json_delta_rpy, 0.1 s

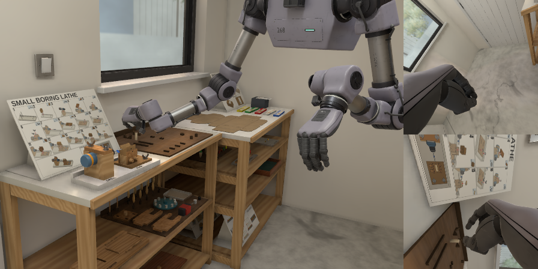R 375 -613 108, -48 -60 -64, 64 -74 21, 5, tips 15 32 123, 22 62 125, 5 43 74, -11 40 66, -27 38 59. L 345 321 213, -3 16 -99, -100 5 4, 0, tips 14 -41 123, 21 -51 125, 5 -50 125, -11 -51 122, -29 -52 109. Base. Camera 1065 841 493, -57 -78 -25, -81 58 4

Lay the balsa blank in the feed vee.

{"right": {"position": {"x": -11.4, "y": -18.3, "z": -6.1}, "rotation": {"roll": -1.2, "pitch": 1.1, "yaw": 1.8}, "grip": 0.11}}
